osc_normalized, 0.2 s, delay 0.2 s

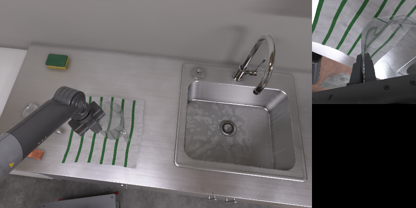R 420 -287 148, -7 -14 -99, 60 -80 7, 5. Camera 118 -463 995, 41 -6 -91, -12 -99 1

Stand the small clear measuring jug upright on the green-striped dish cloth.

[0.014, 0.051, -0.075, 0.000, 0.005, 0.019, 1.00]
